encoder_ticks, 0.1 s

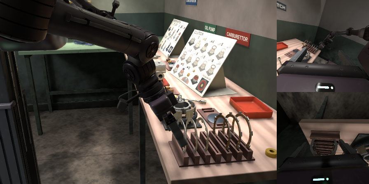R joints 68 77 -93 121 -53 -41 120, 459 -328 37, 46 -15 -88, 0 99 -17, 110. L joints 28 100 -64 144 12 30 -104, 344 85 271, 27 -96 -7, -93 -28 25, 110. Torso joints 785. Base. Camera 284 -906 388, 12 93 -36, 99 -13 -1
2826,2924,993,3429,1449,1585,3413,110,2370,3185,1319,3682,2182,2387,869,110,785,0,0,2048

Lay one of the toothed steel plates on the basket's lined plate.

2815,2912,988,3410,1470,1581,3397,110,2370,3185,1319,3682,2182,2387,869,110,785,0,0,2048
